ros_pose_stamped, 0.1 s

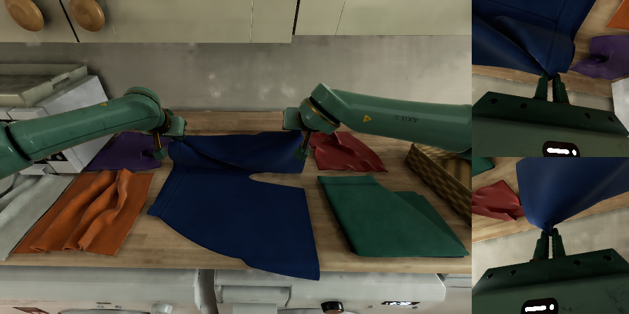R 622 -177 1129, 77 -8 -63, 10 99 0, 8. L 656 188 1069, 63 -7 -77, 10 99 -1, 10. Base. Head 0 40. Camera 139 0 1420, 76 0 -64, 0 -100 0
right_pose: {position: {x: 0.6222, y: -0.1770, z: 1.1286}, orientation: {x: 0.046, y: 0.903, z: -0.024, w: 0.427}}
right_gripper: {position: 0.0082}
left_pose: {position: {x: 0.6562, y: 0.1879, z: 1.0686}, orientation: {x: 0.048, y: 0.940, z: -0.023, w: 0.338}}
left_gripper: {position: 0.0105}
base: {forward: 0.0000, left: 0.0000, turn_left: 0.000}
head: {pan: 0.001, tilt: 0.700}

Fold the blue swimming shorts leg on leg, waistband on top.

right_pose: {position: {x: 0.6218, y: -0.1769, z: 1.1283}, orientation: {x: 0.046, y: 0.903, z: -0.024, w: 0.427}}
right_gripper: {position: 0.0048}
left_pose: {position: {x: 0.6560, y: 0.1882, z: 1.0684}, orientation: {x: 0.048, y: 0.939, z: -0.022, w: 0.339}}
left_gripper: {position: 0.0061}
